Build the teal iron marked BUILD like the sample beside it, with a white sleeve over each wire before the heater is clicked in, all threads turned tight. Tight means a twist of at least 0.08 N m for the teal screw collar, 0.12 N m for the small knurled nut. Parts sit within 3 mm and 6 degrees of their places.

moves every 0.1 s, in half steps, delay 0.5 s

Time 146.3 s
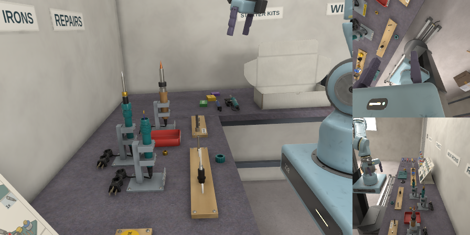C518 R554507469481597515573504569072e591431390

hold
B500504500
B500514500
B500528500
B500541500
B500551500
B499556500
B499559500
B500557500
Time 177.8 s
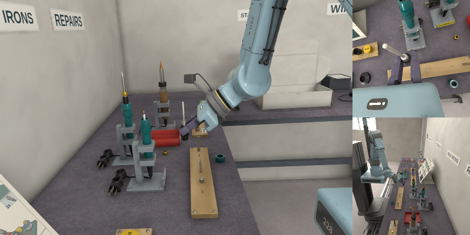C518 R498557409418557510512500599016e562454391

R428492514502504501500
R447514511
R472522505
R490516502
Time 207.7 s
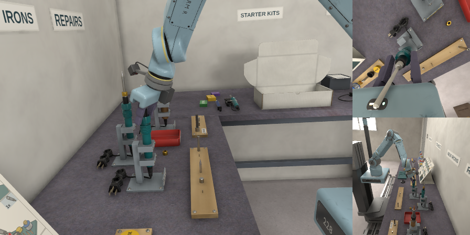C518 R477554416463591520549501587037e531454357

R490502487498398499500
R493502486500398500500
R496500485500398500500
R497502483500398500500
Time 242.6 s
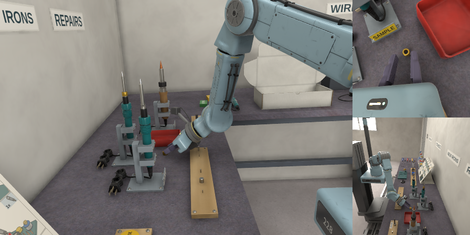C518 R486595458422556527533501594029e543494413

hold
hold
hold
hold
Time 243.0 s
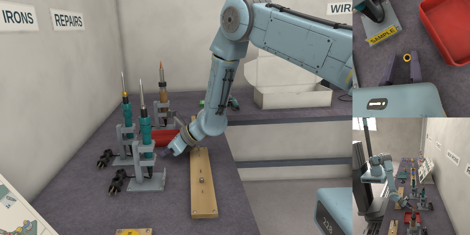C518 R483597458422556527533501594029e541496413

hold
hold
hold
R500476500500498500500
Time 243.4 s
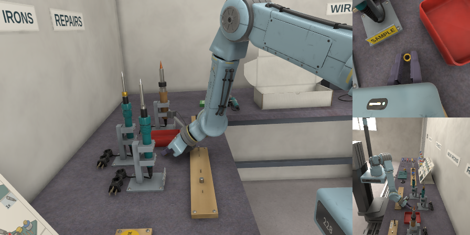C518 R483597458422556527533500594016e541496413

R499450497500494500500
R496428485500482500500
R493420473498470499500
R491412465498462499500
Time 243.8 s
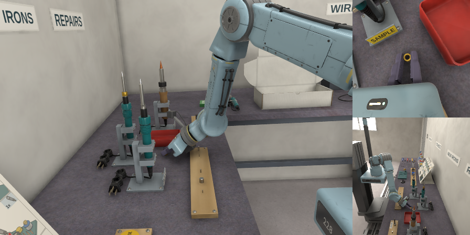C518 R483597458422556527533500594016e541496413

R491414465500462500500
R490412463500462500500
R492414464500462500500
R491412465500460500500
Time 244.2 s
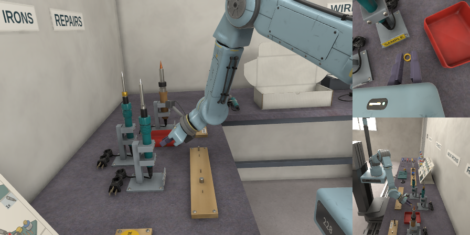C518 R482588457420556523527500596016e544489411

R491414465500460500500
R492410464500460500500
R494410464498462499500
R494412464498462499500
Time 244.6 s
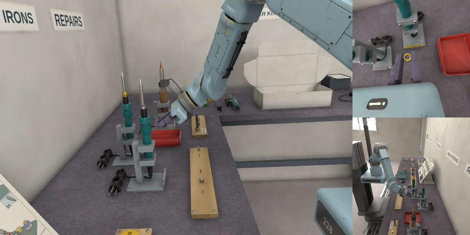C518 R481567448418557497496500600016e550477407

R492414464500460500500
R494414464499460502500
R492414464499462502500
R491424452500466500500
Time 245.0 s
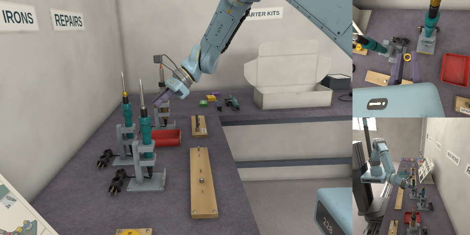C518 R479548440422557474468500595016e553469401

R486438434500472500500
R481464424500484500500
R479490425500494500500
R483512444
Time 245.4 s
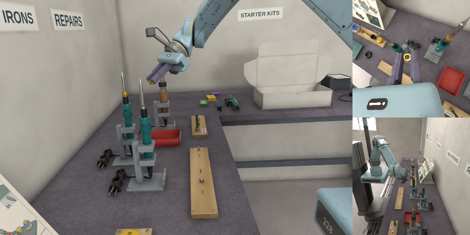C518 R479529433433557453443500582016e554464397

R492524470
R498518490
hold
hold
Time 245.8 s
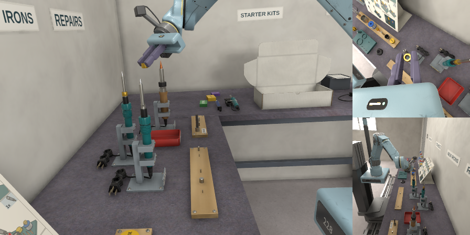C518 R476518419442557443430500571016e554459392

hold
hold
hold
hold
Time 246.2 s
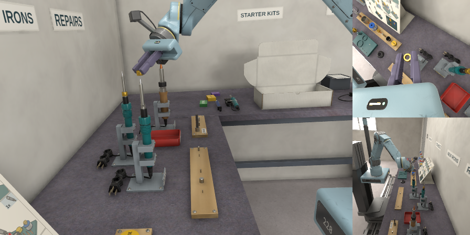C518 R474522413442557442430500571016e552457388

R498516499500498500500
R498530499
R498534499
R501528498
R500524500
R499520502
R500510500
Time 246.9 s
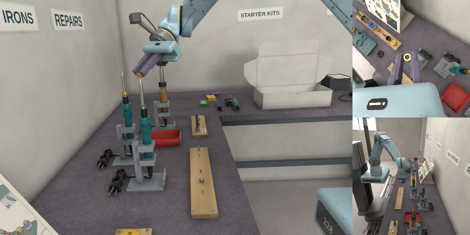C518 R474524412442557442429500570016e552457388

hold
hold
hold
R500518500
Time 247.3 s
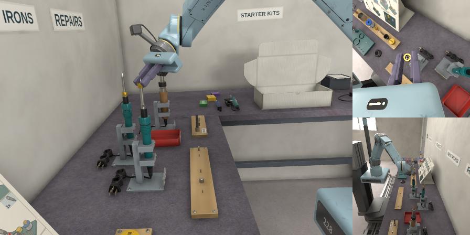C518 R473530412442557442429500570016e551460390

R500538500
R499546502e497522521
R499540502e497520521
R502530501
R500522500500502500500
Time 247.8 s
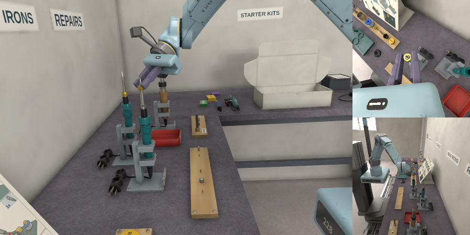C518 R474531412442557442429500570016e550460391

R502512501500514500500
R501504503500526500500
R501504503500538500500
R501504503500546500500
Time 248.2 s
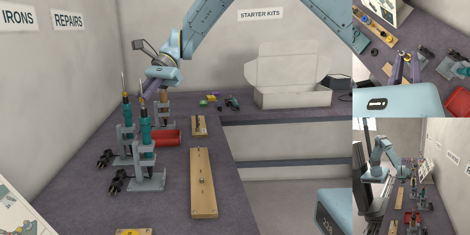C518 R473539413442557442429500570016e549464394

R501504503501550498500
R501504503499550497500
R501504503498542499500
R502504501498532499500
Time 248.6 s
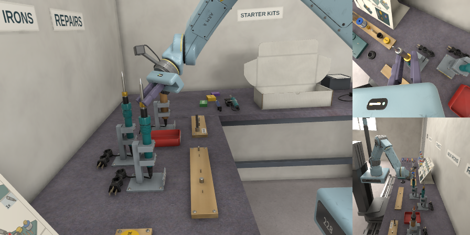C518 R473542413436557448436500577016e550463394

R502504501501518498500
R500504500501506498500
hold
hold
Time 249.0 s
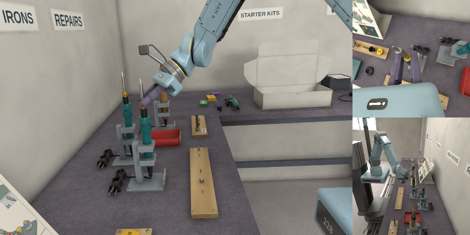C518 R474542413423556470463500593016e552455386

R500500500500500500500
hold
hold
hold
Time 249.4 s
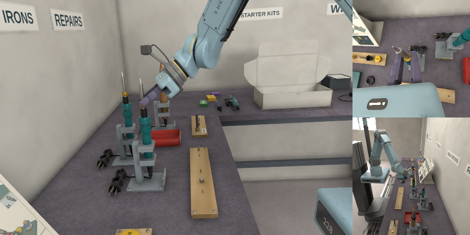C518 R474542414419556485482500598016e553453382

R500500500500500500510
R500502500500500500508
R500504500
hold
R500500500
R499498502
R498496504498492499500
R497498501500474496500
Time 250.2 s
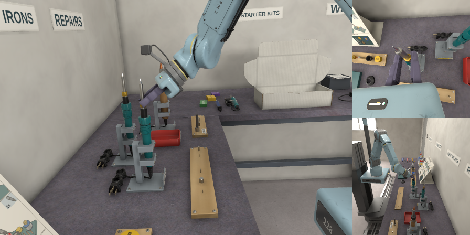C518 R474542414419556485482500598024e553453382

R496500500503456493500
R495500498507440490500e461534518
R497502497507434490500e438540507
R497504492508428488500e438548512
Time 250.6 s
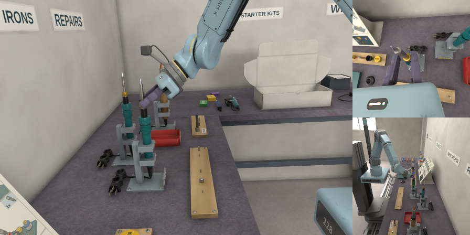C518 R474542414419556484481500598024e553453383

R497504492509422489500
R499502493511420490500
R499502493514420493500
R500502491516418494500
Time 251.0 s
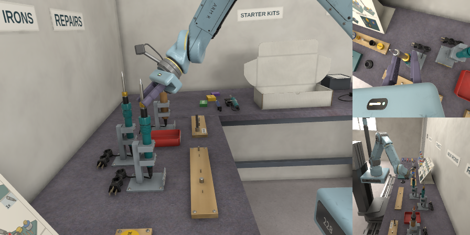C518 R473542414429561464454500589024e549457386

R502504490515416496500
R502504490515418500500
R503502493514418502500
R503502493516418503500
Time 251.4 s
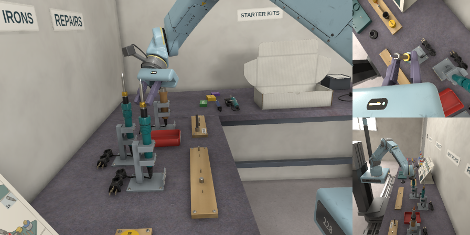C518 R473542413469570436410500544024e539468391

R505502494515418505500
R507502494514418508500
R507502494513418510500
R508500497510416511500
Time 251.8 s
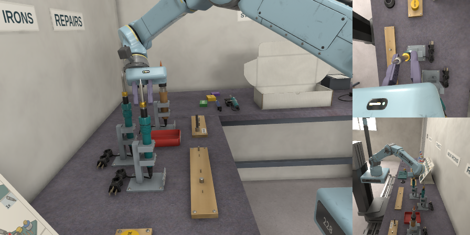C518 R473543411510578438401499484024e530480394

R508500497508418512500
R506500501506428511500
R505500502504444511497
R503502503501466507500
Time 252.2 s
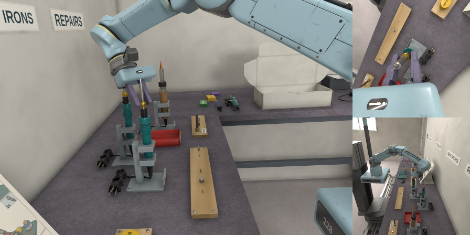C518 R474543410537585462429500430024e524482389

R503500503501488503487
hold
hold
hold
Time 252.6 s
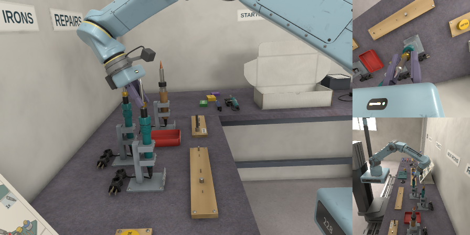C518 R476543410543590490477500403024e524475382

R500500500500502500500
R498500499500518500500
R496500498500538500500
R496500500500558500500
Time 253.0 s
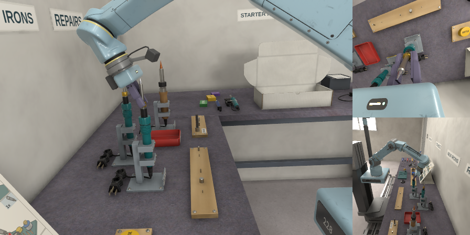C518 R476543410542591495487500401017e526472381

R495500502500576500500
R495500502500582500500
R495500502500584500500
R494500504500582500500e525492518
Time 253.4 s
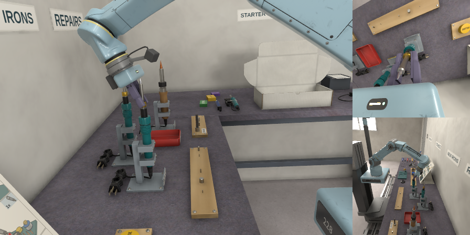C518 R476543410541591491478500402016e525473382

R496500505500584500500
R498500505500582500500
R498500505501582498500
R499500506499582497500
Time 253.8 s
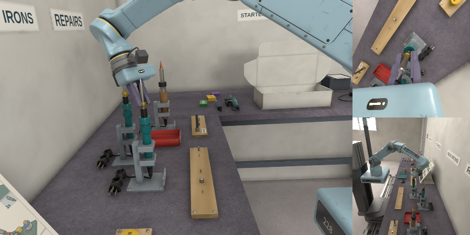C518 R475543411530591470430500429016e526475385

R499500506498582499500
R501500507500584500500
R502500505501582498500
R502500505501582498500
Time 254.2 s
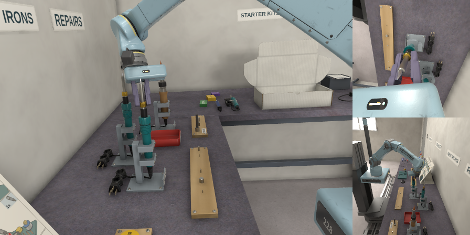C518 R474543411506591459401499484016e532471388

R504500506500582500500
R505500504498584499500
R505500504498582499500e511466455
R505500502500582500500
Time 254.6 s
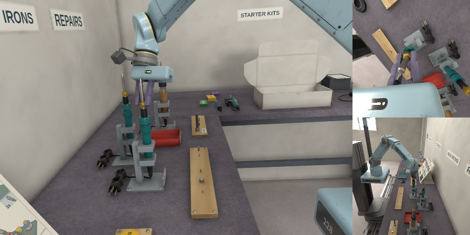C518 R474543413480590462411499545016e537463384

R507500503500582500500
R506500501499582497500
R506500501498584499500
R507500499500582500500
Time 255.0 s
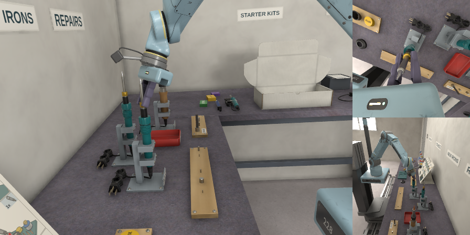C518 R474543414462590480454500589016e540455375

R507498499500580500500
R505498498500568500500
R506498496500558500500
R503498497500538500500
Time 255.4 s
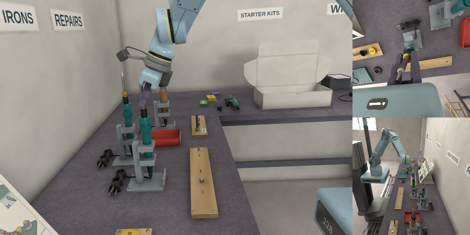C518 R475544414458591506515501599016e540450363

hold
hold
R503498499498500499510
R502500501498494499507
